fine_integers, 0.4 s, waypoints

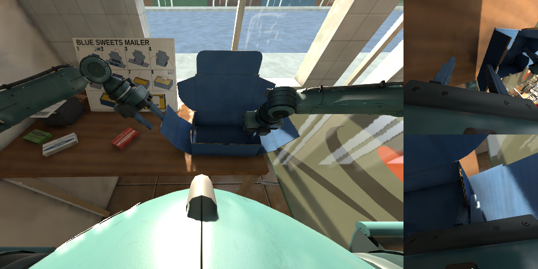R 466 -195 32, 40 0 -92, 0 -100 0, 3. L 453 161 90, -2 -53 -85, -2 -85 53, 60. Base. Head 0 49. Camera 107 0 419, 66 0 -75, 0 -100 0
46602,-19487,3192,30740,-63,6439,260,45307,16069,8965,25855,-352,-185,6034,0,0,0,-8,8509

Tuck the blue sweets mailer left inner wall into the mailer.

46185,-19483,2070,30802,1,6113,355,45237,8067,11979,26733,-613,567,6038,1,-1,0,-12,8507
